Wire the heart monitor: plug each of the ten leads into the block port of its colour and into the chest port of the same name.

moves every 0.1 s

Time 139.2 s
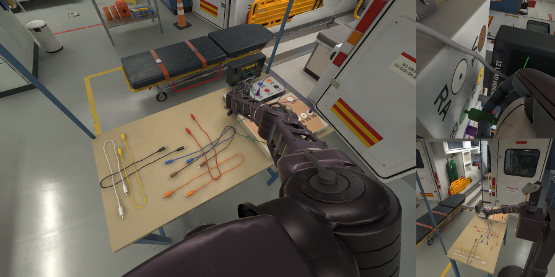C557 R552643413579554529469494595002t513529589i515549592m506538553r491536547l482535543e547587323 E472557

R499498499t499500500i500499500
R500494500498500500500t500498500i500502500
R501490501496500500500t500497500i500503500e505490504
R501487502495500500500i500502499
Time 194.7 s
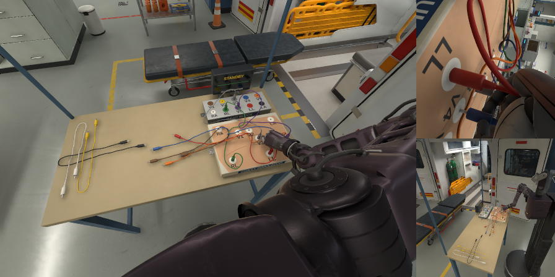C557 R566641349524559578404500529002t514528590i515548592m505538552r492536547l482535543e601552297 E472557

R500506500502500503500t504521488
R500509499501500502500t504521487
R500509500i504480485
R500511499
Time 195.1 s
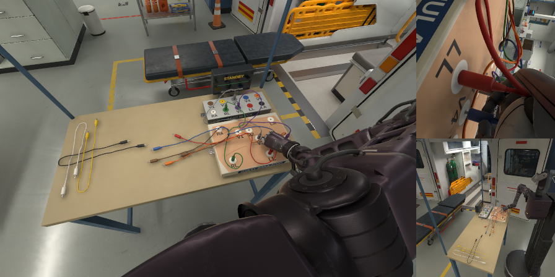C557 R566643350522557579404497529002t512529589i515548592m505538552r492536547l482535543e600555299 E472557

R501511500
hold
R500506500
hold
hold
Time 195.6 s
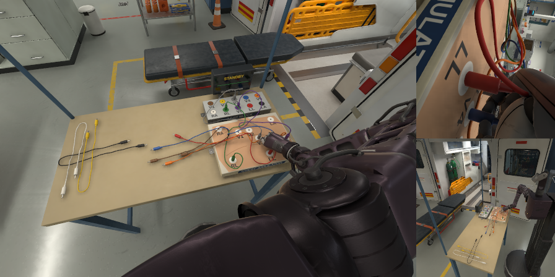C557 R566645350522558579404497529002t512529589i515548592m505538552r492536547l482535543e600556299 E472557

R499502501493500502500t505518490i504482487m500499501
R499499501485500504500t504506497i502493495m500499504r500499503l500500501
R498499502481500505500t502493501i499508499m500499506r500497505l501498505
R499499501481500505500t502488501i498514499m500498507r500499504l500499504
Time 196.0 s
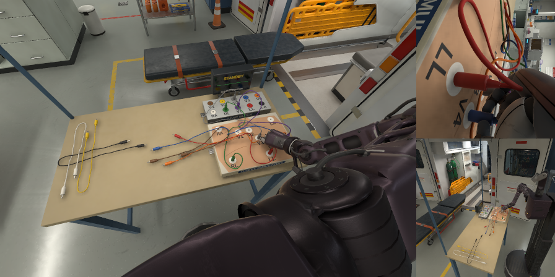C557 R565645349518573566404497529006t513526590i516551591m505537557r492534550l482534546e601552297 E472557

R499499501488500503500t501486501i498516500r500499503
Rt500491500i498509500m500499504r500500503l500500501
Rt500497500i500502500m500500504r499500504l500500501
Ri500499500m500501504r499500504l500500501
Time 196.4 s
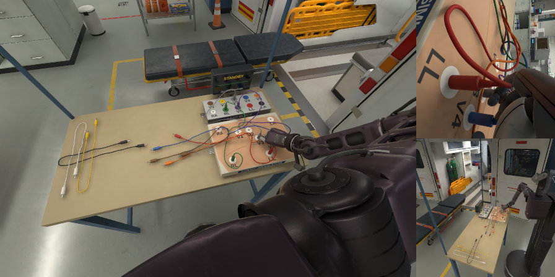C557 R566645349517578561404498529021t514515590i514563591m505535560r492534553l482534548e601550297 E472557

Rt500501500m500501504r499500505l500500501
R499499503m500502505r500500505l500500501
R498494503e499494501
R498486504m499502505r500501503l501500501e499486501
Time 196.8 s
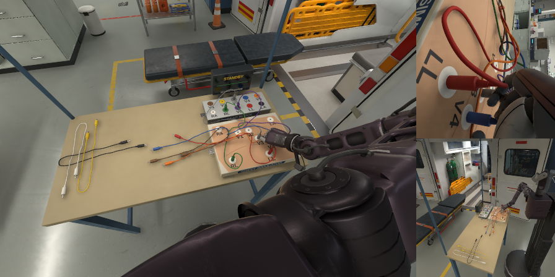C557 R566644348516578561404498529021t514516590i514563591m506536562r491533558l481534549e601550297 E472557

R498477504l501499501e500478500
R498471501r501500500e502474498
R499472499m500500499r500500499e502475498
R499478499m500499497r500499497e500479500
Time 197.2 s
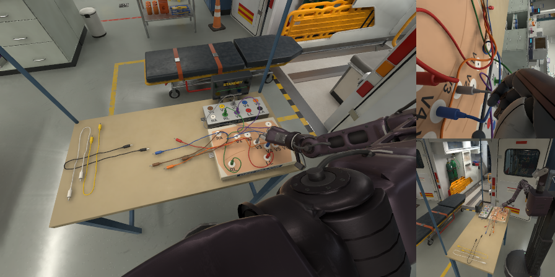C557 R566643349517578561404498529021t514516590i514563591m505537565r492534558l482533550e602549296 E472557

R498481499r500500498e499481501
R498480500r500500498e500481501
R499480500e500481500
R499481500r500500499e500482500
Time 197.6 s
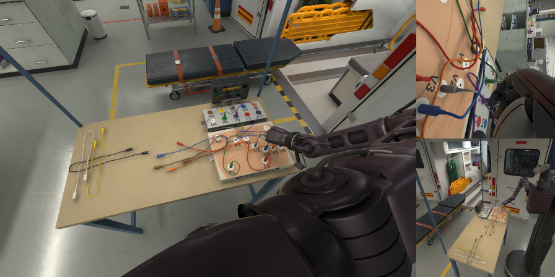C557 R566643349517578561404498529021t514516590i514563591m505536563r492534556l482533550e602549296 E472557

R499481500e500482500
R498482500e500482500
R498483499e500484501
R498484499e499484501
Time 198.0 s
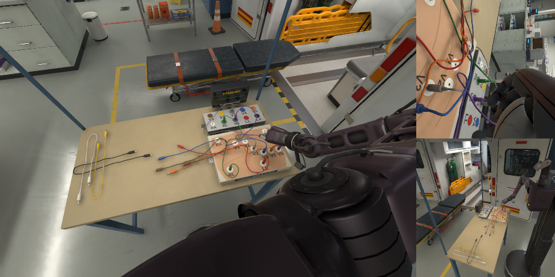C557 R566643349517578561404498529021t514516590i514563591m505536563r492533556l482533550e602549296 E472557

R499485499e499485502
R499489500e498488503
hold
hold
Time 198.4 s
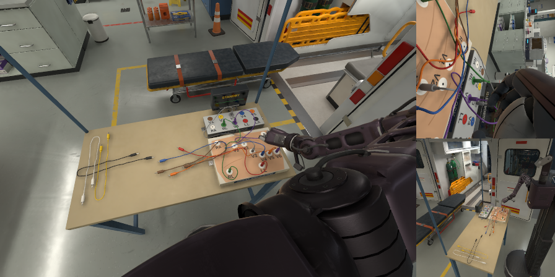C557 R566645349517578561404498529021t514516590i514563591m505536563r492533556l482533550e601550297 E472557

hold
hold
hold
R484500499494502504500
R469501498488504507500
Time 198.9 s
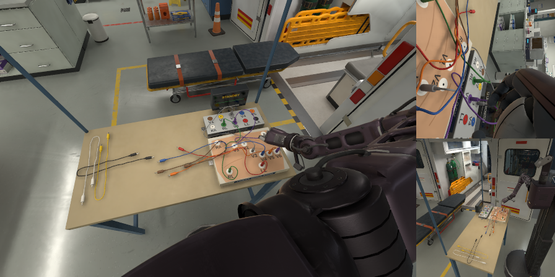C557 R564645349516579559405497530021t514516590i514563591m505536563r492533556l482533550e601550297 E472557

R451502497482507511500
R440502496478508513500
R433502495475509515500
R432502495474509515500e480517525
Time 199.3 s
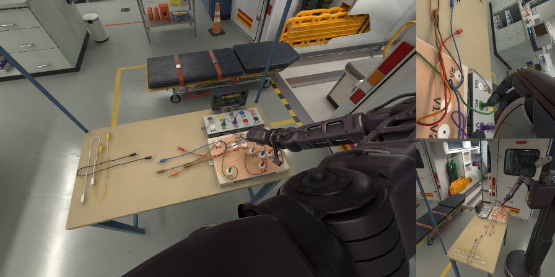C557 R544647347507594534409492541021t514516590i514563591m505536563r492533556l482533550e598555301 E472557

R432503495474509516500
R432502497474509515500
R433504496473510516500
R434504496474510515500
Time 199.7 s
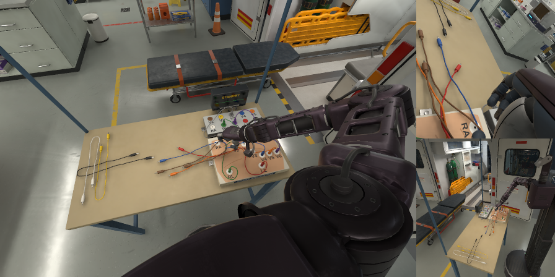C557 R517649344488599499417490555021t514516590i514563591m505536563r492533556l482533550e586561314 E472557

R435505495474509515500
R436505494475509515500
R440505495476509514500
R448505495480508512500
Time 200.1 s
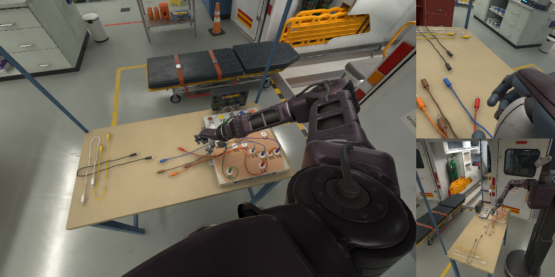C557 R492651341467589469426496567021t514516590i514563591m505536563r492533556l482533550e569567324 E472557

R462503497486505509500
R476502497491503506500
R489500498495502503500
R496500498
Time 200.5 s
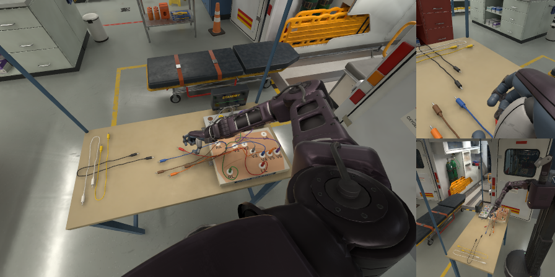C557 R481651340458580458430500571021t514516590i514563591m505536563r492533556l482533550e561570327 E472557

hold
hold
hold
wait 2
R501500498
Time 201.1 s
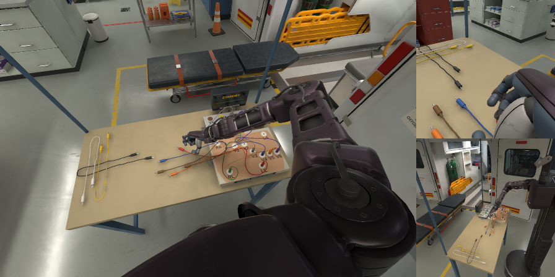C557 R480651340458580458430500571021t514516590i514563591m505536563r492533556l482533550e561571327 E472557

hold
hold
hold
hold
R499503499e502505499
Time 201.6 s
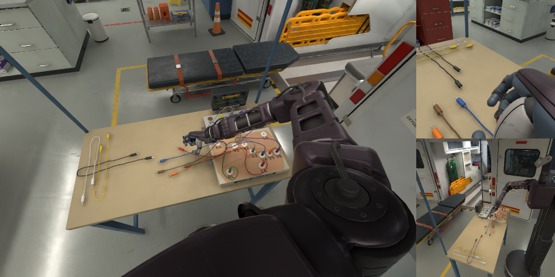C557 R481652339458580458430500571021t514516590i514563591m505536563r492533556l482533550e561571327 E472557

R499510499e502511499
R500518499e501519500
R500525499e500524500
R500530499e499529499
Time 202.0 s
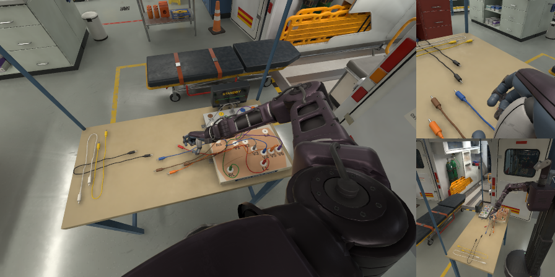C557 R481652339458580458430500571021t514516590i514563591m505536563r492533556l482533550e561570327 E472557

R499530499e499529499
R499527499e499527499
R499522499e500522500
R499519499e501520500
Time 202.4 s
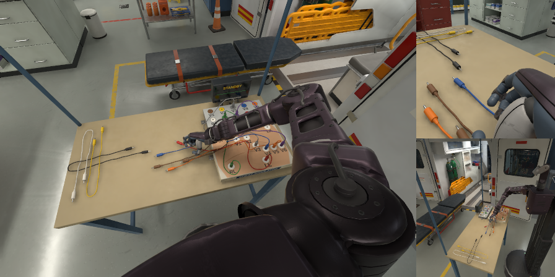C557 R481653339458580458430500571021t514516590i514563591m505536563r492533556l482533550e561571326 E472557

R499520498e501521500
R499522499e501522500
R500523499e501523500
R500519499e502520501
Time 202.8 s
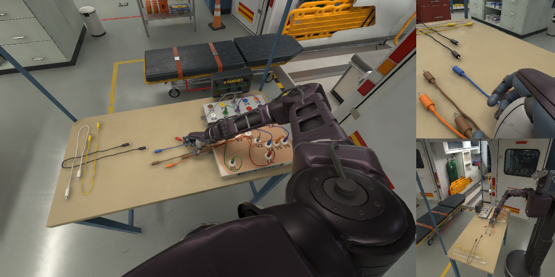C557 R481653339458580458430500571021t514516590i514563591m505536563r492533556l482533550e561571326 E472557

R500513499e503515501
Re502507501
hold
R499499499
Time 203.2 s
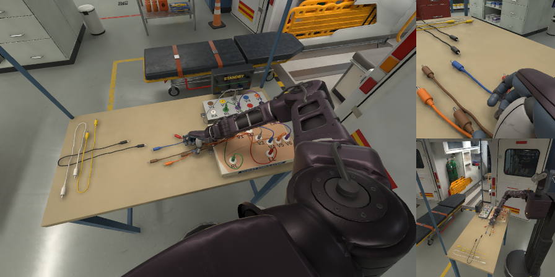C557 R481651339458580458430500571021t514516590i514563591m505536563r492533556l482533550e561571327 E472557

hold
hold
R500497495502507497500t500502500i500498500
R501493492504513494500t500504499i500496499m500500499r500500499
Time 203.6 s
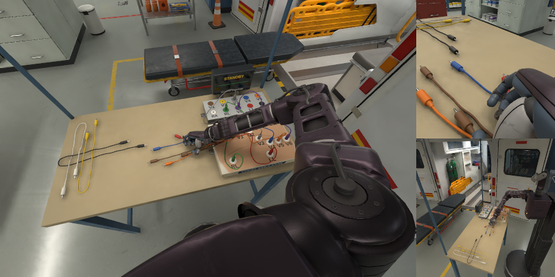C557 R481650338457582462434501575019t514517590i514562591m505536563r492533556l482533550e563572325 E472557

R504495489506519491500t501515496i502486495m501500498r500500498l500500499
R504499490507521491500t500504499i500495499m500500499r500500499l500501500
R503502493506518493500t502515495i503486494m500500498r500501498l500501499
R501502497505512495500t500495502i499505503m500500501r500500501l500500501
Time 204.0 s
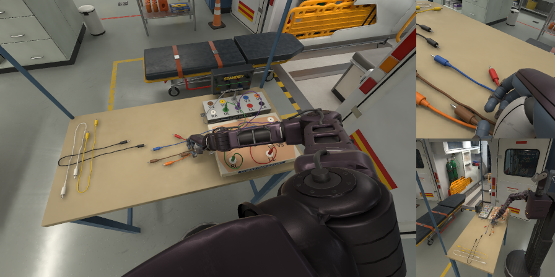C557 R482650336459589479454500589001t515530587i516549587m505536561r492534554l482533549e571583316 E472557

R500502499502506497500r500500501
R499502499501502499500
hold
hold
